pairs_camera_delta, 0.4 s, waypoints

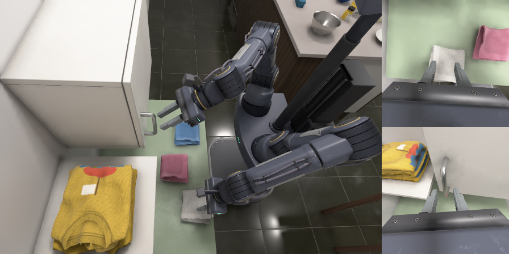R -83 -20 639, -84 44 32, -26 -84 48, 34. L 35 273 772, -48 47 74, -4 -86 51, 39. Base. Camera 1735, 9 -51 -85

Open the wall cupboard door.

R: position x=-33 y=+17 z=+13 rotation rx=+0.0 ry=+0.2 rz=+0.3 | L: position x=+0 y=+0 z=+0 | base forward=+0 left=+0 turn_left=+0.0
